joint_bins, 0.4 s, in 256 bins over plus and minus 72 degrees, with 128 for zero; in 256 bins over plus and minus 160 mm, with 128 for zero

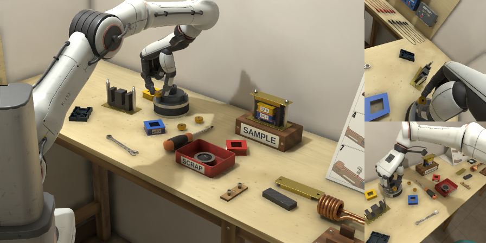R joints 42 45 56 6 100 -131, 640 -338 84, 1 -1 -100, 61 80 0, 9, tips 21 44 177, 22 87 179, 8 62 106, -14 57 94, -30 55 85. Torso joints 371. Base. Camera -1066 -262 799, 90 -8 -43, -8 -100 1

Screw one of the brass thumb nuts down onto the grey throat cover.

129 121 141 137 112 142 0 129 144 122 131 113 122 128 128 122 128 128 123 129 130 123 128 128 128 128
